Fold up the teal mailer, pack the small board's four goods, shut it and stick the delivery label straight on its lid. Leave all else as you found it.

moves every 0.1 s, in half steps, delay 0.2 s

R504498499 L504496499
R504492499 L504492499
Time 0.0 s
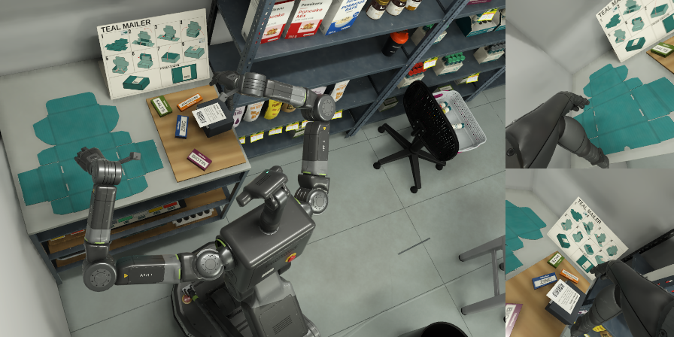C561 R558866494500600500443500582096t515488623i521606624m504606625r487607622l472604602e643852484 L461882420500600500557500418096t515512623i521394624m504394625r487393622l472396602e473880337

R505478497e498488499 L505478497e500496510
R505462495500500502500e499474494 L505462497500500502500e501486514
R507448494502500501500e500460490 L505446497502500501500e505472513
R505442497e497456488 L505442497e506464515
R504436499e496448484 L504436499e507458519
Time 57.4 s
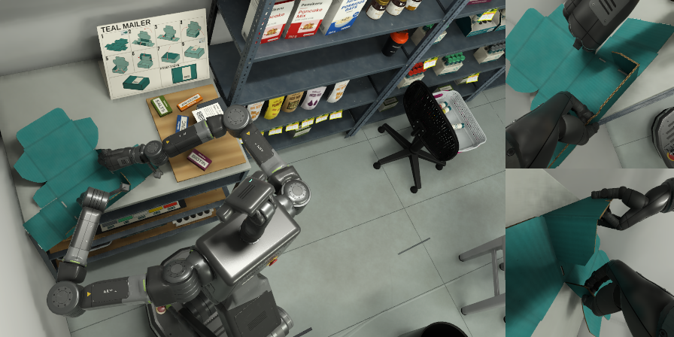C561 R462923452442558558429500430000t515538624i523553625m506551625r490540561l479539555e573863467 L462930401517595473550468419000t522457623i523440628m505447614r488454613l480460596e455881316

hold
R501498498r499501498l500501499
hold
hold
R509496494498500499500r500502499l500501499
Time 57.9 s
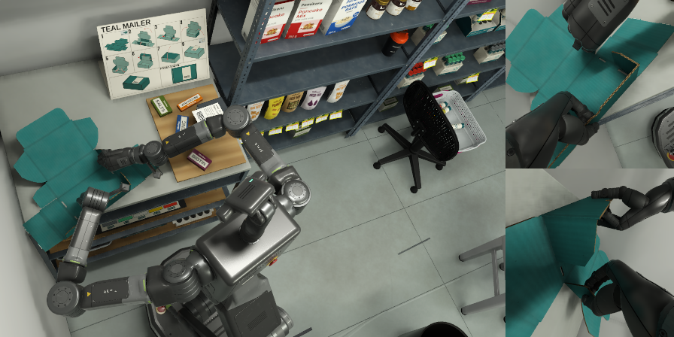C561 R461923452442558558429500430000t515538624i523553625m506551625r490541557l479540552e573863467 L462930401517595473550468419000t522457623i523440628m505447614r488454613l480460596e455881316

R518494483495500495500
R527496475495500495500
R530500472497500495500
R530506472498500499500
R529512474500500502500i500497499m499495498l500501500
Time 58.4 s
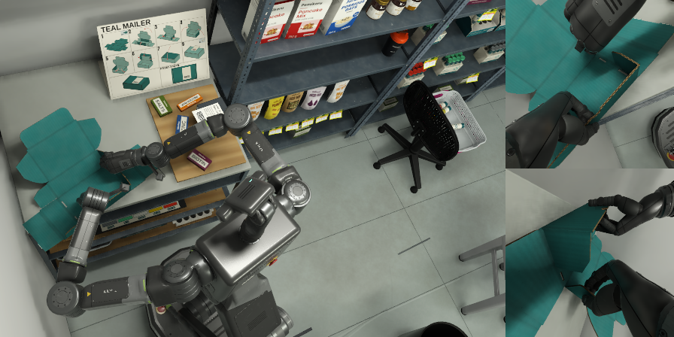C561 R464923449444560557429500430000t515538624i523552624m506551624r490543556l478541551e573861468 L462930401517595473550468419000t522457623i523441628m505447614r488454613l480460596e455881316

R523512478
hold
R505502497
hold
R504500499
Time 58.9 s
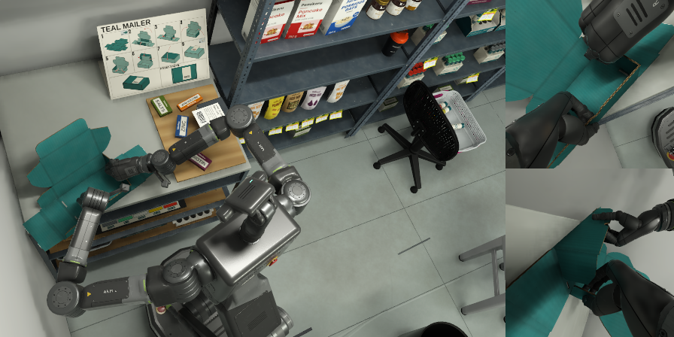C561 R469925444444560556429500429000t514538624i523552624m506551625r490543556l478542551e576864469 L462930401517595473550468419000t522458623i523441628m505447614r488454613l480460596e455881316

hold
R505500503 L503500503 B500500501
R508500506500502500500 L504500507498500500500 B500500504
R511500512500504500500 L505502513498502500500 B499500507
R512500516500504500500 L506502517498504500500 B499499509
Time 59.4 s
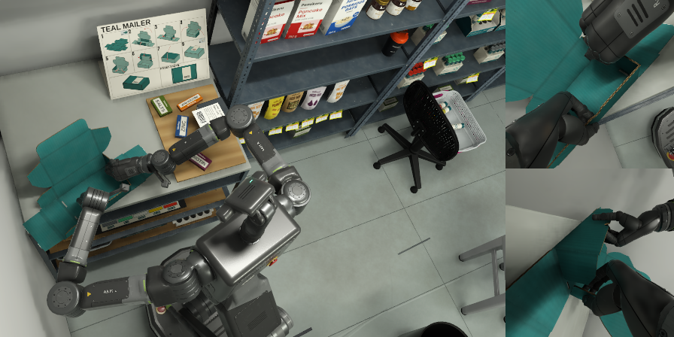C561 R469925444443560556429500429000t514538624i523552624m506551625r490543556l478542551e576865469 L462930401517595473550468419000t522458623i523441628m505447614r488454613l480460596e455881316

R516500521500506500500 L507500521500504498500 B499499512
R519500526500506500500e515494509 L511500526500506498500 B499500514
R520498530500508500500 L512500530500506500500 B498500516
R522498531500508500500 L511500534500508500500 B498499518
R525500533500510500500t504512496 L511500536498508500500 B498499520
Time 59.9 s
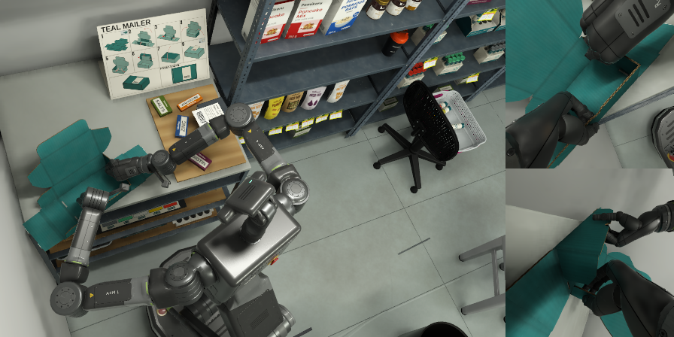C561 R469925444443560556429500429000t514538624i523552624m506551625r490543556l478542551e575865471 L462930401517595472549468419000t522458623i523441628m505447614r488454613l479460596e457883316

R526500539498510500500 L514500540498508500500 B498499521
R526500539500510500500 L515500542500508500500 B498499522
R529500540500510500500 L513500544500510500500 B498499523
R529500540500512498500 L513500544500510498500 B498499523
R529500540500512498500 L513500544498510499500 B498499523
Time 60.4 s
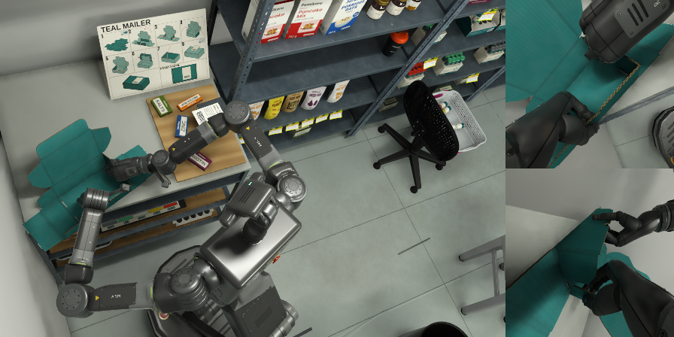C561 R469925444443560557429500429000t514538624i523552624m506552625r490543556l478542551e574865473 L462930401517595473550468419000t522458623i523441628m505447614r488454613l479460596e461885316

R527500543500512500500 L514500546500510500500 B498498523
R527500543500510500500 L514500546500510500500 B498498522
R529500540500510500500e526498514 L515500544500508500500 B498499521
R526500539500510500500e524492515 L515500542500508500500 B498499521
R523500533500510500500 L512500538500508500500 B498499520
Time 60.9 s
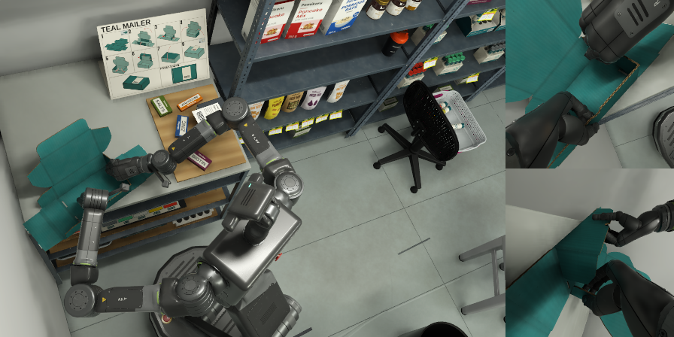C561 R470925444444560557429500430000t514538624i523552624m506552625r490543556l478542551e572865477 L462930401517595472549467419000t521458623i523441628m505448614r488454613l479460596e466886316

R522500530500508500500 L511500534500506500500 B499499517
R519500528500508500500 L510500531500506500500 B499500515
R517500525500506500500 L509500527500506500500 B499500513
R514500521500506500500 L507500521 B499499511
R512500516 L506500517500502500500e498494517 B499499508
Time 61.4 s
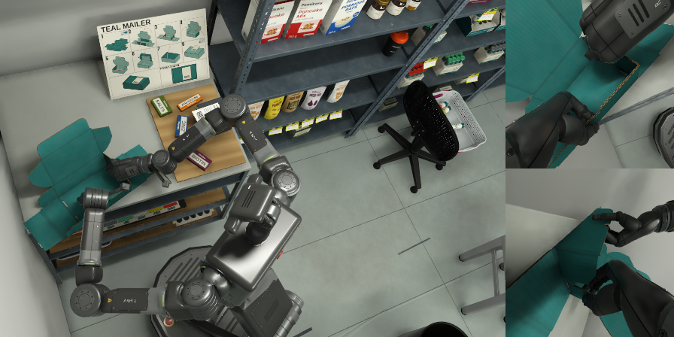C561 R470925444444560557429500430000t514538624i523552624m506552625r490543556l478542551e570864479 L462930401517595472549468419000t521458623i523441628m505448614r488455613l479460596e470887317

R509500512500504500500 L505500513498502500500 B499500506
R506500507
hold
hold
R496498509500490500500 L508498506500490500500
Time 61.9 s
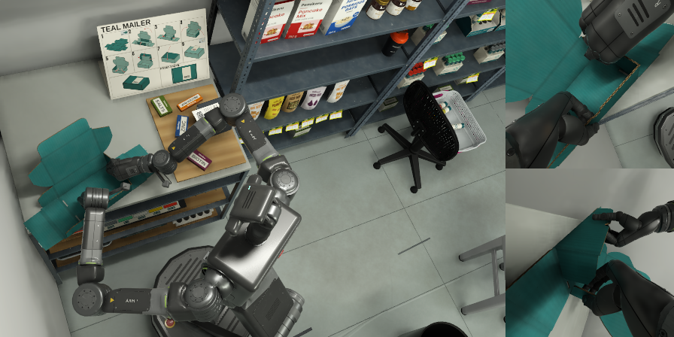C561 R470925445444560557429500430000t514538624i523552624m506552625r490543556l478542551e570864480 L463930401517595472549467419000t521458623i523441628m505448613r488455613l479460596e471886317

R490500517500482500500 L514498515500482500500
R486500526500476500500 L517498520500476500500
R485502524500476500500t504513495m500495498 L516498521500474500500
R485504524500476500500 L516498521500474500500
R485504522500476500500 L516498521498474500500
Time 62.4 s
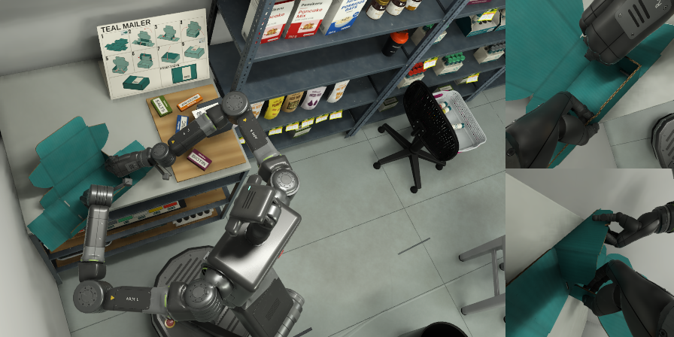C561 R468925448437560550438500422000t514538624i523552624m506551625r490543556l478542551e572863481 L465930404520595475558468425000t521458623i523442628m505448614r488454613l479460596e472887320

R485504524500476500500 L518498522498474500500i500503499
R485504522500476500500 L516496523500474500500
R485504522500474498500 L517496525500476500500i500504499
R487506522500474498500 L517496525500476498500
R489506521500476500500 L519498526500474498500
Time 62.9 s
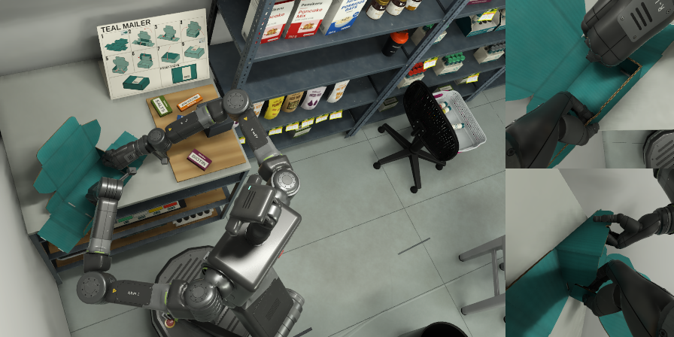C561 R464925452429559538453500412000t515538623i523552625m506552625r490543556l478542551e572859481 L469930410524595479571468438000t521458623i523442628m505448614r488454613l479460596e473888326

R489506521500476500500 L518498524500474500500
R489506521500476500500 L519498526500474500500
R489506521500476498500t505511496 L519498526500476500500
R490506517500476498500 L517498527500474498500
R490506517502476500500 L517498525500476500500
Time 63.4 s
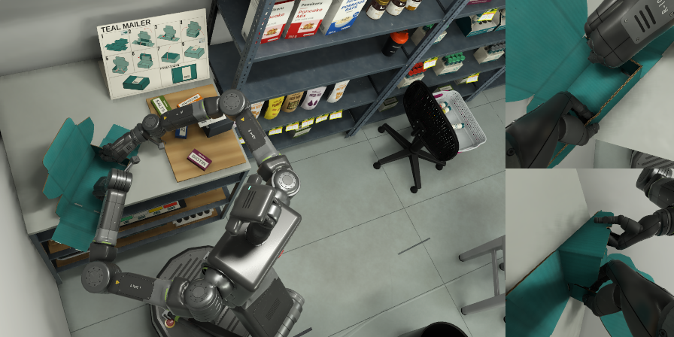C561 R460926457422559520474500403000t515539623i523552625m506552625r490543556l478542551e569857479 L474930417529595485584468455000t521459623i523442628m505448613r488454613l479460596e475889334

R492506510502484500500 L510496516500484500500
L506496507
R500504500
L500498498
hold
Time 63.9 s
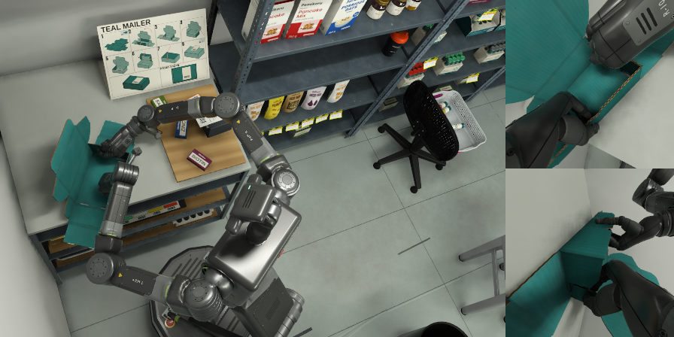C561 R458926460420560510488500401000t515539623i523552625m506552625r490543556l478542551e565858477 L477930422530595489589468467000t521459623i523442628m505448613r488454613l479460596e477890340

hold
hold
L499500496
L497500495
hold
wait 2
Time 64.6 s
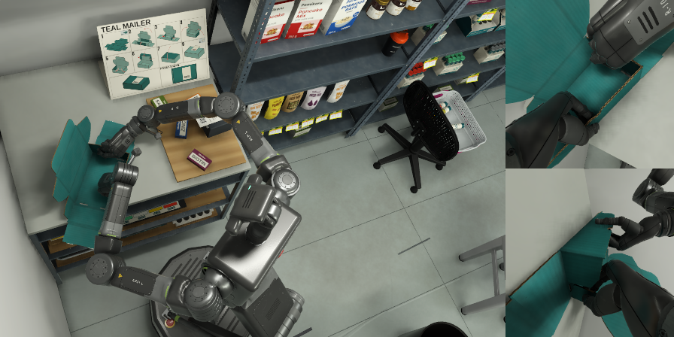C561 R458927460420560510488500401000t515539623i523552625m506552625r490543556l478542551e565858477 L476930421530595489588468466000t521459623i523442628m505448613r488454613l479460596e477890340

R502504500500500502500
R504508499502502508500
R506512499501504514500
R508512498502506518500 L501498498
R508510498504506517500
R506510500504506517500
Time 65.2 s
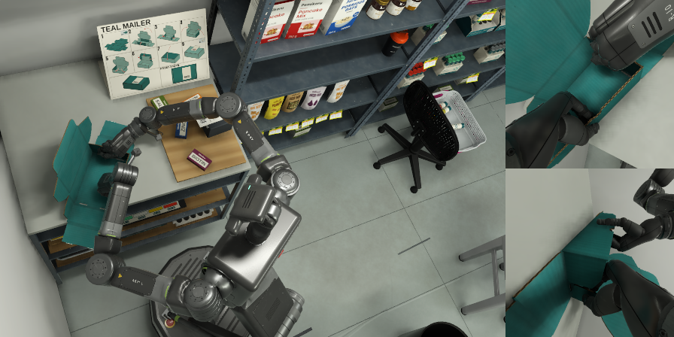C561 R459927459418555511486500401000t515539623i523552625m506552625r490543556l478542551e567861478 L476930421530595489588468466000t521459623i523442628m505448613r488454613l479460596e477890340

R506508500504504516500
R504508499
R502508500t503511497m500493497
R502510500 Li500504499
Li500505499
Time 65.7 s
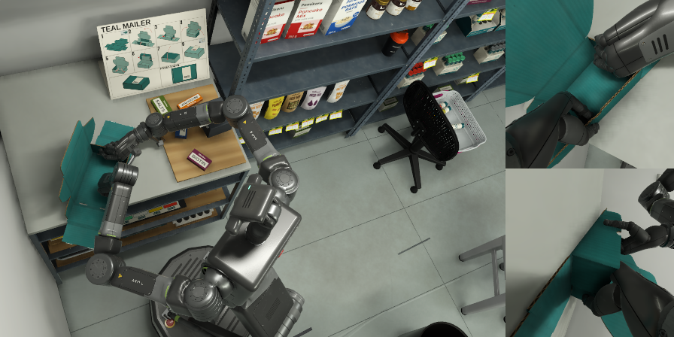C561 R460928460412544515483500401000t516539623i523552625m506552626r490543556l478542551e574869481 L476930421530595489588468466000t521459623i523442628m505448613r488454613l479460596e477890340

hold
hold
R501512498t503516493i498494497m498491495 L500498498500498498500
R500516494t504521490i498491496m498488493
R500518490t504522490
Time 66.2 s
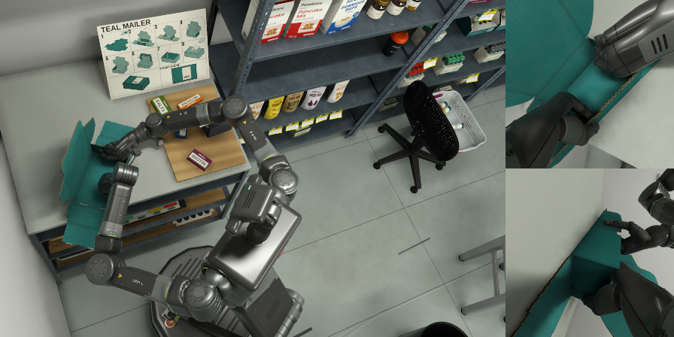C561 R460928459412545515483500401000t515538624i523552625m507552625r490543556l478542551e573869481 L476930421530595488588468466000t521459623i524442628m505448613r488454613l479460596e477890340

R499520488m499488494
R499520486
R498520484t502521491i498491496
R499520486
R498520490
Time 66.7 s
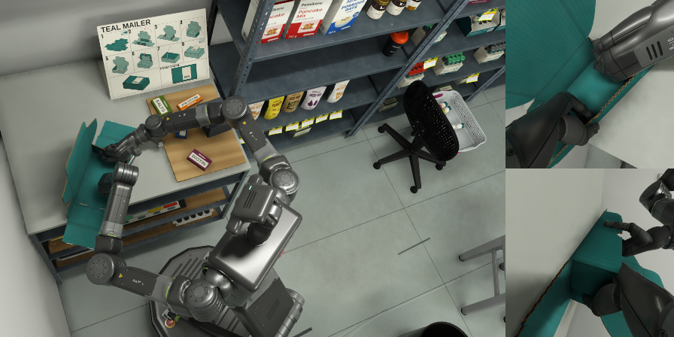C561 R459929457412545515483500401000t516539623i524552624m509551625r490543556l478542551e573869480 L476930421530595488588468466000t521459623i524442628m505448614r488454613l479460596e477890340

R498520492
R499522494
hold
hold
R499522496
